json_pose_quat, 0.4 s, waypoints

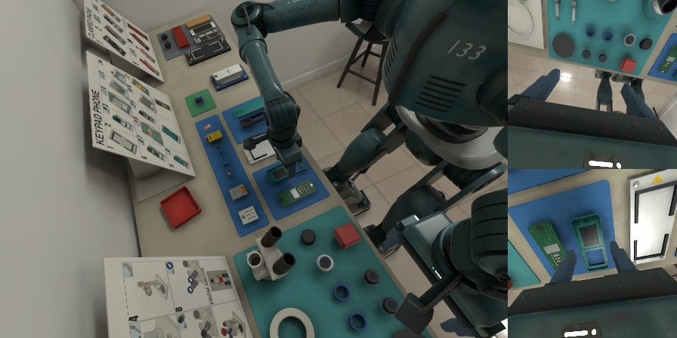R 373 -82 38, 0 0 -100, 2 -100 0, 60. L 330 298 230, 0 0 -100, 0 -100 0, 110. Base. Camera 516 289 665, -8 -54 -84, -92 37 -15
{"right": {"position": [0.373, -0.082, 0.038], "rotation": [0.001, 1.000, 0.009, 0.000], "gripper": 0.060}, "left": {"position": [0.330, 0.298, 0.230], "rotation": [0.001, 1.000, 0.001, 0.000], "gripper": 0.110}, "base": [0.000, 0.000, 0.000]}

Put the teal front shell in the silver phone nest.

{"right": {"position": [0.373, -0.082, 0.020]}}
